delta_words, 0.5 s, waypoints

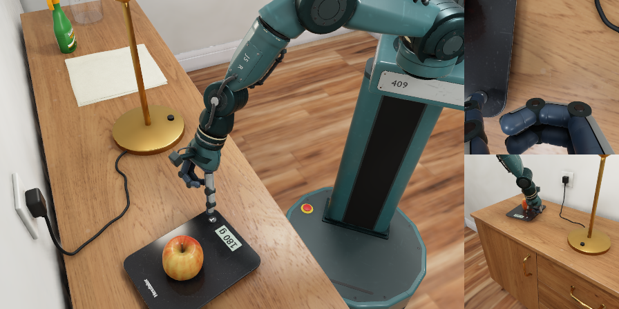R -90 637 544, -35 91 -21, -71 -11 70, 31, tips 0 -64 122, 10 -18 82, -10 -18 82. Camera 1492, 0 70 72, 100 0 0

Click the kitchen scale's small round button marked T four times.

R right 5 up 35 away 3 tipaway 0 open 55t500504500i500569543m500569544
